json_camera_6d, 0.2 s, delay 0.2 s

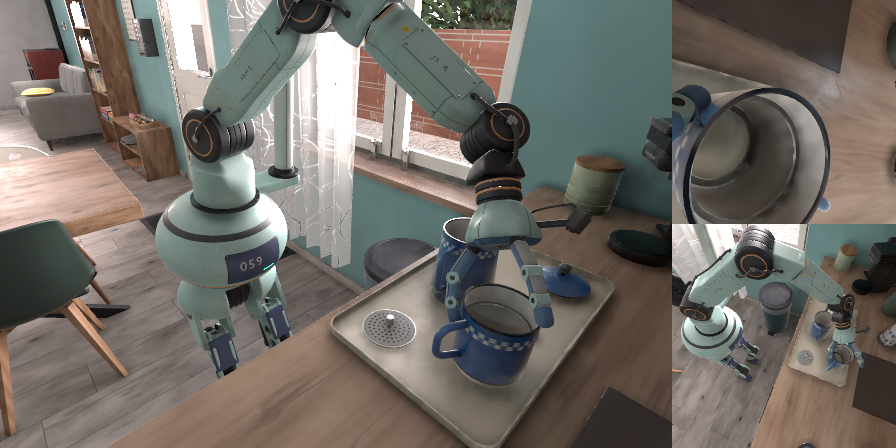R 225 118 490, -1 98 -22, -86 -12 -50, 122, tips 0 -59 149, 71 41 147, -55 37 148. Base. Camera 463, 1 -88 -47
{"arm": {"position": [0.225, 0.118, 0.490], "rotation": [0.512, -0.185, -0.839, -0.859, -0.121, -0.498], "gripper": 0.122, "thumb": [0.000, -0.059, 0.149], "index": [0.071, 0.041, 0.147], "middle": [-0.055, 0.037, 0.148]}, "base": [0.000, 0.000, 0.000]}

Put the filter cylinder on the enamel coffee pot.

{"arm": {"position": [0.231, 0.035, 0.485], "rotation": [0.607, -0.191, -0.771, -0.793, -0.092, -0.602], "gripper": 0.107, "thumb": [0.000, -0.047, 0.149], "index": [0.071, 0.041, 0.147], "middle": [-0.044, 0.025, 0.149]}, "base": [0.000, 0.000, 0.000]}
